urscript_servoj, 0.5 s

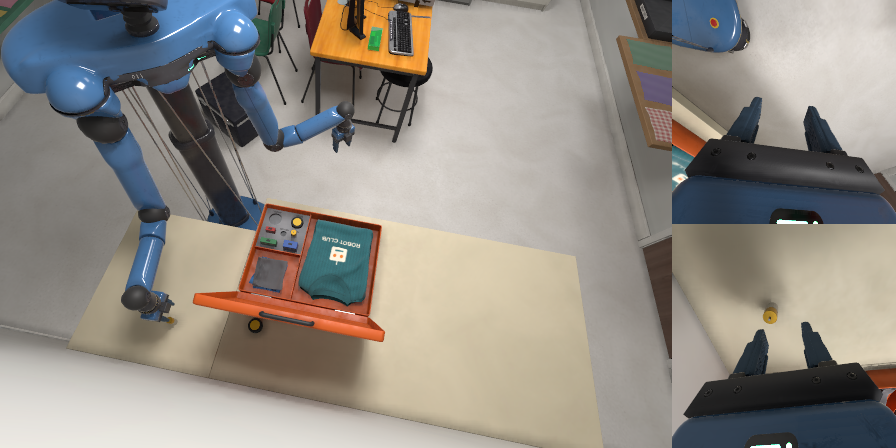R joints 28 11 93 1 -104 -76, 456 -409 112, 1 1 -100, -75 66 0, 48. L joints 72 3 110 0 -113 -72, 192 562 151, 0 0 -100, 0 100 0, 60. Torso joints 779. Base. Camera 961 -76 1377, -33 28 -90, 56 82 5
servoj([0.4816, 0.1930, 1.6260, 0.0141, -1.8189, -1.3317]) # right
rq_move(125) # right
servoj([1.2587, 0.0561, 1.9215, -0.0021, -1.9753, -1.2619]) # left
rq_move(92) # left
set_torso([0.779])
set_base([0.000, 0.000, 0.0000])

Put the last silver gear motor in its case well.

servoj([0.5031, 0.2514, 1.4746, -0.0027, -1.7338, -1.2988]) # right
set_base([0.000, 0.000, 0.0001])
